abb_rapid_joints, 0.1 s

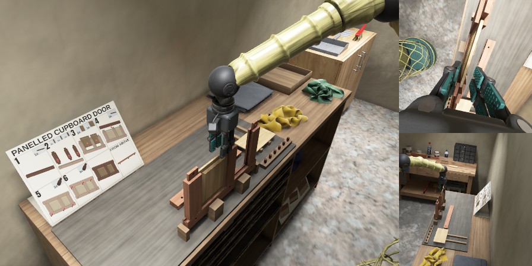R joints 133 -10 39 75 -26 -64 -31, 786 194 296, 0 -2 -100, 98 -22 1, 30. Torso joints 680. Base. Camera 487 867 918, 39 -69 -61, -87 -49 0
MoveAbsJ [132.9,-9.8,38.9,74.8,-25.6,-64.1,-31.0], vmax, fine, tool0;
g_MoveTo 30.1;
Set_torso [679.7];
Set_base [0.0,0.0,0.0];

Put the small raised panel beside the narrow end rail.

MoveAbsJ [134.7,-7.3,38.9,75.2,-23.8,-66.0,-30.3], vmax, fine, tool0;
